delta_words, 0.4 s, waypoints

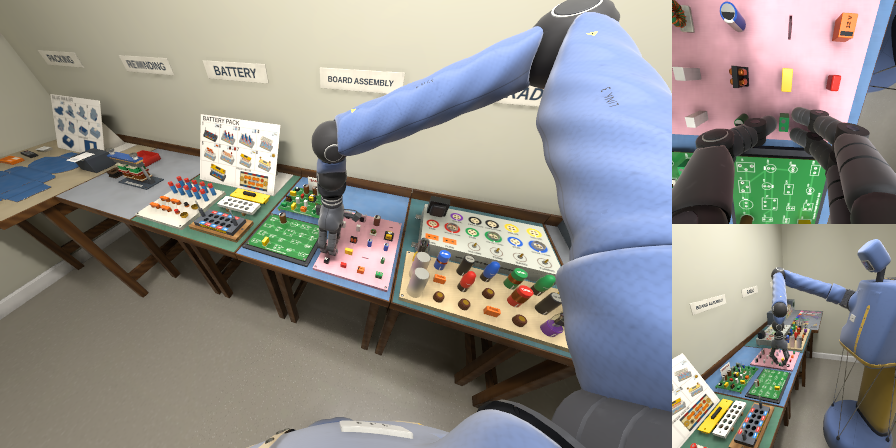R -12 567 504, 0 100 0, -34 0 -94, 18, tips 0 -21 177, 15 19 178, -15 19 178. Base. Head -7 43. Camera 1425, 0 69 73, 100 0 0

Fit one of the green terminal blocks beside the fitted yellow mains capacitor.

R down 1 close 10t500505500i500495500m500494500 E501500
